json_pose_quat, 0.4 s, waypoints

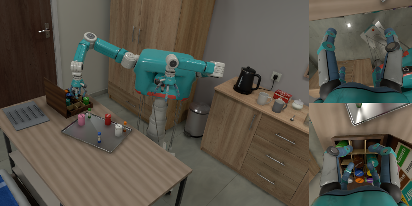R 304 -568 131, 0 1 -100, 14 -99 -1, 53, tips 0 -33 123, 33 0 123, 0 33 123, -33 0 123. L 417 31 308, 0 0 -100, 0 -100 0, 126, tips 0 73 123, 73 0 123, 0 -73 123, -73 0 123. Base. Camera 1819 7 1071, -86 -3 -51, -10 99 12
{"right": {"position": [0.304, -0.568, 0.131], "rotation": [0.005, -0.998, -0.070, -0.003], "gripper": 0.053, "thumb": [0.000, -0.033, 0.123], "index": [0.033, 0.000, 0.123], "middle": [0.000, 0.033, 0.123], "ring": [-0.033, 0.000, 0.123]}, "left": {"position": [0.417, 0.031, 0.308], "rotation": [0.000, -1.000, 0.000, 0.001], "gripper": 0.126, "thumb": [0.000, 0.073, 0.123], "index": [0.073, 0.000, 0.123], "middle": [0.000, -0.073, 0.123], "ring": [-0.073, 0.000, 0.123]}, "base": [0.000, 0.000, 0.000]}

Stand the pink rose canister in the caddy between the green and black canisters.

{"right": {"position": [0.446, -0.498, 0.110], "rotation": [0.002, -0.996, -0.087, 0.001], "thumb": [0.000, -0.032, 0.123]}, "left": {"position": [0.418, 0.031, 0.308]}}
